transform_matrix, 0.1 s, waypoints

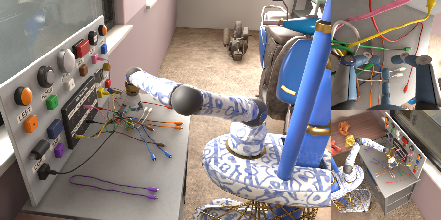R 585 -147 59, 27 -42 -87, -48 -84 25, 28, tips 0 -22 132, 19 11 133, -19 11 132. Base. Camera 264 972 742, 11 -85 -51, -99 -13 1
matrix: 0.833 -0.480 0.274 0.585 -0.347 -0.840 -0.417 -0.147 0.431 0.253 -0.866 0.059; gripper: 0.028; thumb: 0.000 -0.022 0.132; index: 0.019 0.011 0.133; middle: -0.019 0.011 0.132
base: 0.000 0.000 0.000

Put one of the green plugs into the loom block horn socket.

matrix: 0.811 -0.536 0.234 0.587 -0.415 -0.809 -0.415 -0.162 0.412 0.240 -0.879 0.039; index: 0.019 0.011 0.132
base: 0.000 0.000 0.001
